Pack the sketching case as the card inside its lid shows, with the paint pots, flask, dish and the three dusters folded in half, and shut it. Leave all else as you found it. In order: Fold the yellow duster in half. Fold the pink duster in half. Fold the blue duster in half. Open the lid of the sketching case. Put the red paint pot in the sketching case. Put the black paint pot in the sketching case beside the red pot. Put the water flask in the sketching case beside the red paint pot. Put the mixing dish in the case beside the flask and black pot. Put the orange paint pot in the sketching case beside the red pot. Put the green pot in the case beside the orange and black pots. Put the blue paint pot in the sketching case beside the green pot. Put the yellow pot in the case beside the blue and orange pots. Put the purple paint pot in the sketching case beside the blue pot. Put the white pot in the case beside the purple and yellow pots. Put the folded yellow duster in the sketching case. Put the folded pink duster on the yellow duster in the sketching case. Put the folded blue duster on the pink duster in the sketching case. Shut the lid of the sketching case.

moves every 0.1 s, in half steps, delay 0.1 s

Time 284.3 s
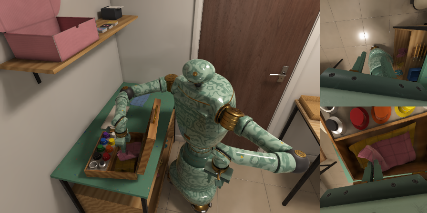C537 R444721425500600492510508599004e443669503 L561708365500600500415500553041e633662362

R498526476502498500500
R498528476504498500500
R498528476504498502500
R498528476504498502500
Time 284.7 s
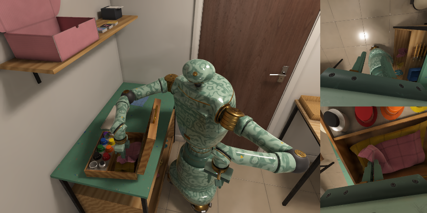C537 R444727419500600494509505599004e446671496 L561708365500600500415500553041e633662362

R498528476504498500500
R498528476504498500500
R499522482
R499514488
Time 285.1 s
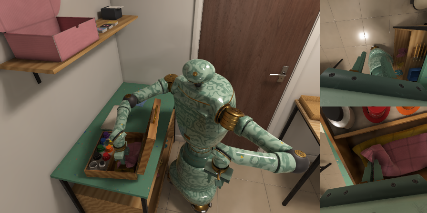C537 R443734414501600498507502600004e450674488 L561708365500600500415500553041e633662362

hold
hold
hold
R502500500502500500500
hold
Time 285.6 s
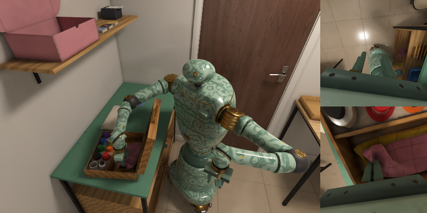C537 R443735413500600498507502600004e451675486 L561708365500600500415500553041e633662362

R500500496498498500500
R499500490494498500500
R501502488494498500500
R501502488494498500500
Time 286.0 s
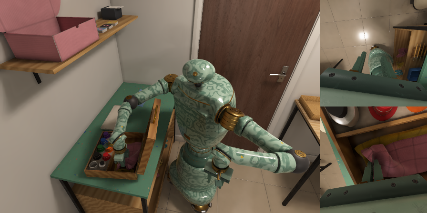C537 R443735412500600497506503600004e451675486 L561708365500600500415500553041e633662362

R501500488494496500500
R501502490
R501504490494498502500
R501504490494498502500
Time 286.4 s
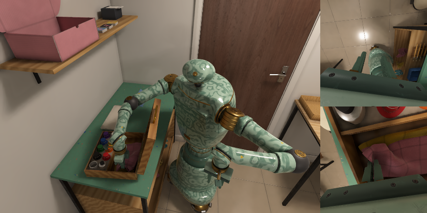C537 R443736409500600493504507600004e452676485 L561708365500600500415500553041e633662362

R501504490494498500500
R503506490494498500500
R503506492496498500500
R501506492496498500500
